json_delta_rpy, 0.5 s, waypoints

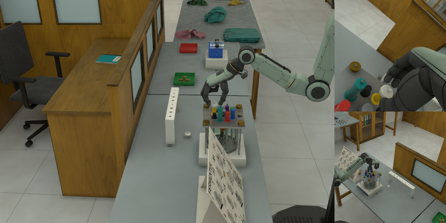R 573 -19 280, 4 0 -100, 100 3 4, 34, tips 19 30 149, 31 82 150, 8 82 150, -13 48 75. Base. Camera 589 1631 1151, 11 -87 -49, -99 -11 -3

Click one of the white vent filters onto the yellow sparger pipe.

{"arm": {"position": {"x": -2.9, "y": -1.3, "z": 12.3}, "rotation": {"roll": 0.6, "pitch": -1.4, "yaw": -0.4}, "grip": 0.14, "thumb": {"thumb_x": 0.1, "thumb_y": 9.1, "thumb_z": 0.0}, "index": {"index_x": 0.1, "index_y": -11.4, "index_z": 0.1}, "middle": {"middle_x": 0.0, "middle_y": -7.3, "middle_z": 0.0}, "ring": {"ring_x": 0.0, "ring_y": 0.4, "ring_z": 4.8}}}
